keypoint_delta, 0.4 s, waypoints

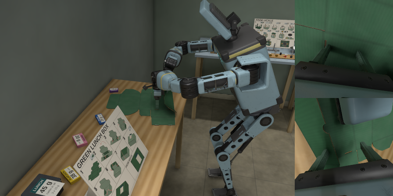R 81 842 1583, -32 95 1, -95 -32 2, 90. L 53 889 1463, -2 100 0, 3 0 100, 74. Base. Camera 904, -1 50 87, 100 2 0

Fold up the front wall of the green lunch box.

R498511500489499500500497500 L502516500506500502504499493 B500500500
